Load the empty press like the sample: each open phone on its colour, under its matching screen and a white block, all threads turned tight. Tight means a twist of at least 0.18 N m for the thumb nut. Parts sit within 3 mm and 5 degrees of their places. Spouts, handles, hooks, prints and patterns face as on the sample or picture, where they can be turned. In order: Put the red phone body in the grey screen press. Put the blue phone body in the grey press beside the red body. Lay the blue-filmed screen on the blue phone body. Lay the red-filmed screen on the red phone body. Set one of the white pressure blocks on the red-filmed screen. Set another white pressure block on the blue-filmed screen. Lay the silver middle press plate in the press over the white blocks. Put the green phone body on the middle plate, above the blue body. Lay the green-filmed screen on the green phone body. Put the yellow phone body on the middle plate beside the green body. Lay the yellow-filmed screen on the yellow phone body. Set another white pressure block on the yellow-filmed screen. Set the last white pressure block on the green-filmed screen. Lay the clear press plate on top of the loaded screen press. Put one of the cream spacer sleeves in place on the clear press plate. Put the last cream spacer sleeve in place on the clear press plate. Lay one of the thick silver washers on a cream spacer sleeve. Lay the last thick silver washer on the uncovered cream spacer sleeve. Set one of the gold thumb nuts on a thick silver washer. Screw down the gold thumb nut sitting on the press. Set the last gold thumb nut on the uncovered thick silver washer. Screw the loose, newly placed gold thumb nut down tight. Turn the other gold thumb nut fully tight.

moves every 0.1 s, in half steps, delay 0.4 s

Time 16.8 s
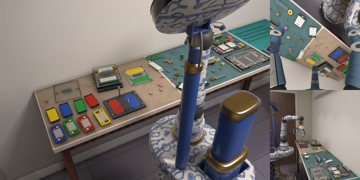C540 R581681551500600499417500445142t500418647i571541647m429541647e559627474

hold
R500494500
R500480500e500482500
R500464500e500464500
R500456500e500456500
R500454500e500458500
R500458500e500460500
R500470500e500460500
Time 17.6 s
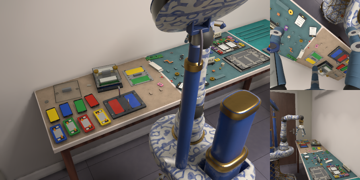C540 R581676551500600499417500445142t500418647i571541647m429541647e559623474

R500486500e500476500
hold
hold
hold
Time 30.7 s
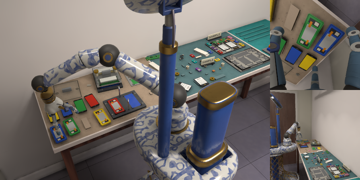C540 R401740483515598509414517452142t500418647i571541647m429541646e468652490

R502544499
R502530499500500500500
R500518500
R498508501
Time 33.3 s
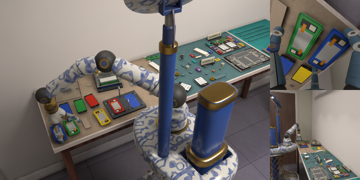C540 R401754482516598509415518451140t500418647i566538647m434537646e464659490

R573410543499502498500
R587424553
R596442557
R604454563501502497500
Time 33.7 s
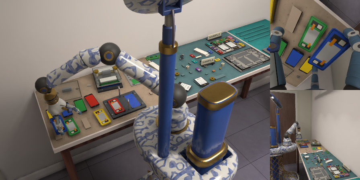C540 R407736486515598509415517451140t500418647i566538647m434537646e473646492

R607464565
R608474567499502498500
R610484566499502498500
R611490568501502497500
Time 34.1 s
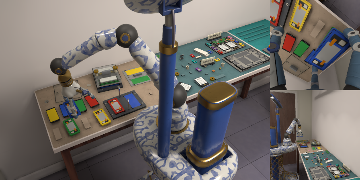C540 R428723498515598509414517452140t500418647i566538647m434537646e493629496

R611496568501502497500
R611502568
R610510566499502498500
R611516568501504497500
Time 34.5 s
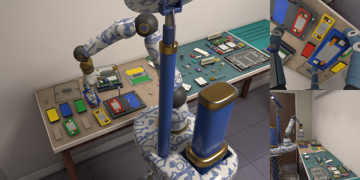C540 R452719513515599508413517453140t500418647i566538647m434537646e512619493

R608526567
R602538564
R587554553502502499500
R568570538
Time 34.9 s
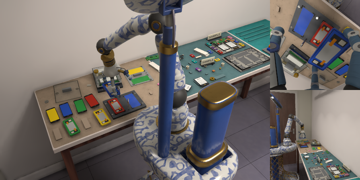C540 R476721528516598507413517455140t500418647i566538647m434537646e525615488

R536584521
R511588508
R503572501500500500500
R501548497
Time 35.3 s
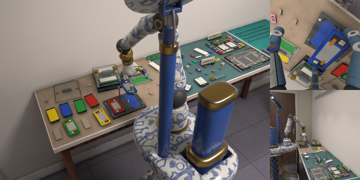C540 R495733539516598507412517456140t500418647i566538647m434537646e527615492

R501524497
hold
R498500501
hold
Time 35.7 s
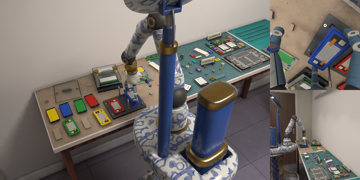C540 R497748540516598507412518456140t500418647i566538647m434537646e521620503

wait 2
R500508500499500498500
R498518501498498496500
R498520501
R500516500
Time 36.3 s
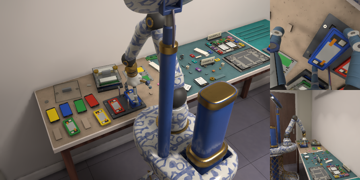C540 R497749540516598507412518456140t500418647i566538647m434537646e520620504

hold
hold
R500500500
hold
